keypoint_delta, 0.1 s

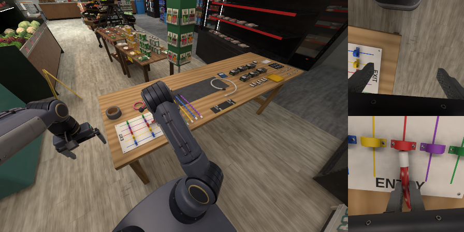R -135 650 564, 0 100 -1, -66 0 75, 11. L -366 465 237, 0 100 0, -81 0 -59, 110. Camera 1478, 0 74 68, 100 0 0

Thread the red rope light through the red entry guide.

R485500485493501510509501494 L500500500500500500500500500
